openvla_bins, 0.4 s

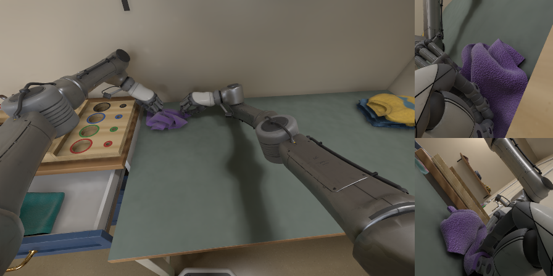R -97 -115 797, -62 39 67, -78 -22 -59, 0, tips 18 49 131, 22 62 136, 6 60 134, -11 56 131. L -256 -126 822, 11 45 89, -94 -24 24, 2, tips 19 -48 129, 24 -63 132, 7 -68 133, -12 -69 131. Base. Head 0 46. Camera 1305, 0 -69 -72

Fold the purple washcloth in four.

128 128 128 128 128 128 0 128 128 128 128 128 128 128 128 128 128 128 128 127 128 129 128 128 128 42 126 149 139 129 118 133 128 123 132 128 129 128 128 128 128 128 128
